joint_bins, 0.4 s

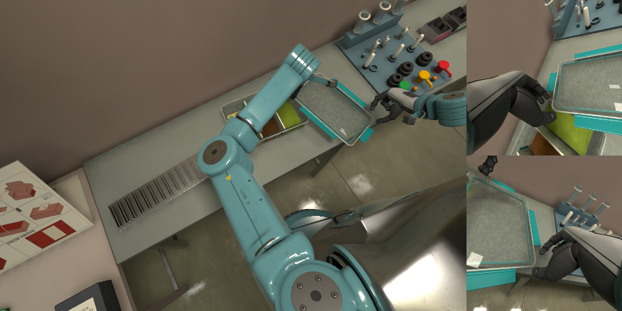R joints 72 68 -112 131 8 -56 114, 388 -244 21, 4 26 -97, 97 -23 -2, 16, tips 15 24 124, 21 69 125, 5 40 64. L joints 68 11 -71 81 43 -74 37, 537 -10 81, -15 7 -99, -88 45 16, 30, tips 15 -24 124, 21 -69 126, 4 -69 125. Torso joints 311. Base. Camera 164 293 786, 33 -7 -94, -36 -93 -5

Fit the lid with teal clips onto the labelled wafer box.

124 120 130 123 127 126 133 41 128 128 128 128 128 128 128 128 128 125 126 126 124 125 132 128 79 128 128 128 128 128 128 128 128 128 128 128 128 128
